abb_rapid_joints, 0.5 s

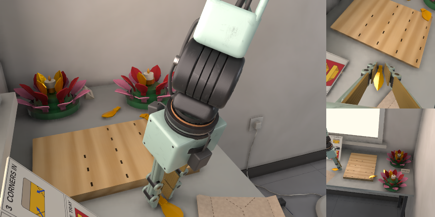R joints -39 40 119 -53 24 121, 641 361 28, 29 -18 -94, -53 -85 0, 30. Torso joints 28. Base. Camera 465 843 506, 29 -84 -46, -94 -33 0
MoveAbsJ [-39.5,39.7,118.7,-53.1,24.0,121.1], vmax, fine, tool0;
g_MoveTo 30.0;
Set_torso [28.0];
Set_base [0.0,0.0,0.0];

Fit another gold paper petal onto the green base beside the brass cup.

MoveAbsJ [-39.5,39.8,118.7,-53.0,24.0,121.0], vmax, fine, tool0;
g_MoveTo 17.5;
